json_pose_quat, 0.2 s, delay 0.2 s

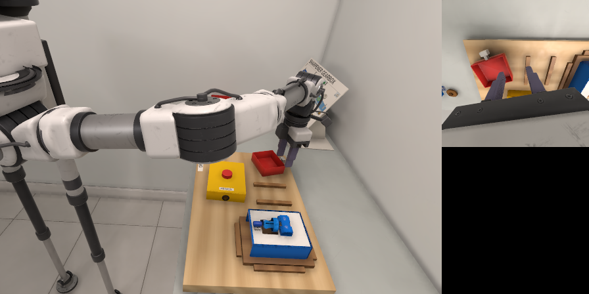R 719 395 118, -1 0 -100, 57 -82 0, 44. Base. Camera 709 -252 546, -24 80 -56, 93 34 9
{"arm": {"position": [0.719, 0.395, 0.118], "rotation": [0.000, 0.955, 0.296, -0.003], "gripper": 0.044}, "base": [0.000, 0.000, 0.000]}

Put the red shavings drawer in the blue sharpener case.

{"arm": {"position": [0.709, 0.465, 0.101], "rotation": [-0.001, 0.943, 0.331, 0.001]}}
